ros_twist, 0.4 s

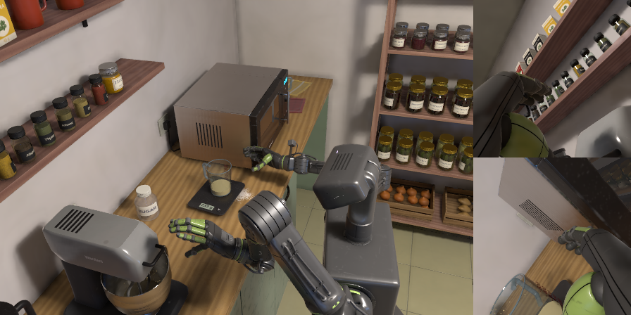R 415 -616 144, 92 39 -10, 39 -92 -2, 96, tips 15 -25 115, 21 119 116, 4 119 117, -12 119 114, -28 117 93. L 468 40 346, 96 19 -20, -20 -4 -98, 96, tips 15 12 123, 21 -105 124, 4 -106 125, -12 -106 122, -28 -101 104. Camera 118 803 1165, 19 -80 -57, -98 -19 -6

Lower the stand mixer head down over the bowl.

finished: true
